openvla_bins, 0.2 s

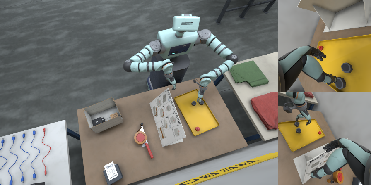R 244 -65 1277, -9 30 95, 60 78 -19, 71, tips 13 -2 104, 18 81 106, 3 81 105. L 525 46 1435, 16 36 92, 23 -92 32, 60, tips 12 -4 105, 18 -76 105, 3 -76 105. Base. Camera 1480, -2 -43 -90

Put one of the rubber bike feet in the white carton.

128 128 128 128 128 128 225 128 128 128 128 128 128 128 128 128 128 142 153 127 128 130 190 128 128 128 128 128 128 128 128 128 128 128 128
